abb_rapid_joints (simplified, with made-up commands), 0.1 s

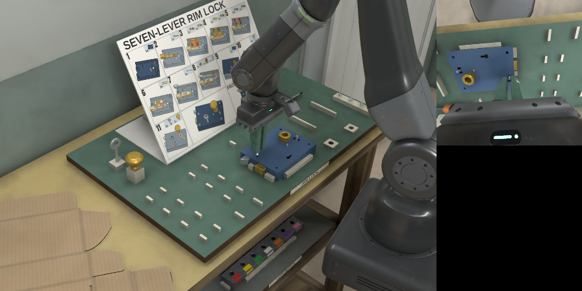R joints -2 33 113 -1 34 -166, 415 -57 901, 0 -1 -100, 20 98 -1, 8. Torso joints 480. Base. Camera -36 885 1694, 40 -68 -61, -85 -52 2
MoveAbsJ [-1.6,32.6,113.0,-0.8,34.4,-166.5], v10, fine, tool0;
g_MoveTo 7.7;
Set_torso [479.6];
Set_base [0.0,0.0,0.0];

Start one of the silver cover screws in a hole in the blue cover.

MoveAbsJ [-2.4,33.0,113.1,-2.5,34.6,-164.3], v80, fine, tool0;
g_MoveTo 0.3;
Set_base [0.0,-0.1,0.0];
